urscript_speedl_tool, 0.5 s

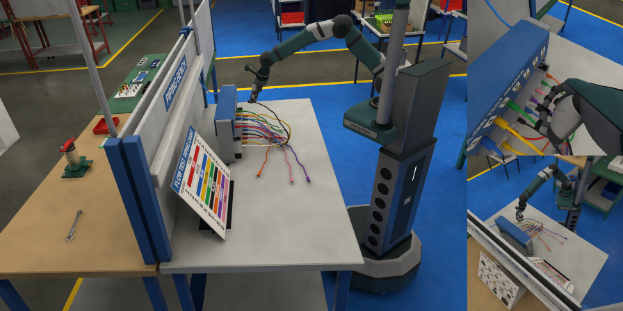R 24 763 1603, -35 77 -54, -1 57 82, 1, tips 19 36 106, 21 58 108, 7 45 63. Base. Camera 964, -5 55 83, 100 9 0

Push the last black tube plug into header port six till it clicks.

speedl(in_tool([0.010, 0.051, 0.047, 0.00, 0.01, 0.04]), a=5)
rq_move(255)
set_thumb([0.002, 0.000, 0.000])
set_index([0.002, -0.001, -0.001])
set_middle([0.000, 0.000, -0.002])
set_base([0.000, 0.000, 0.000])
